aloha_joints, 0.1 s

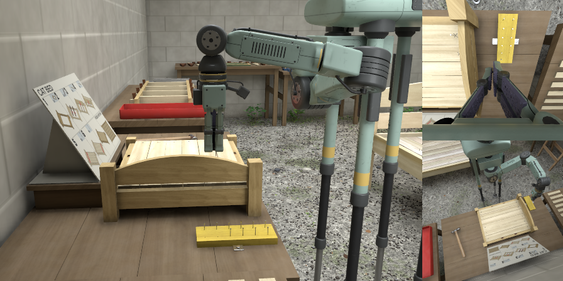R joints -97 105 76 104 -108 -100 -10, 569 321 222, 0 1 -100, 0 100 1, 2. Torso joints 598. Base. Camera 645 1261 489, -7 -96 -26, -100 8 -1
[-1.699, 1.834, 1.327, 1.815, -1.878, -1.741, -0.170, 0.01, 0.598, 0.000, 0.000, 0.000]

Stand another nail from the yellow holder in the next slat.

[-1.674, 1.864, 1.303, 1.933, -1.932, -1.733, -0.320, 0.00, 0.598, 0.000, 0.000, 0.000]
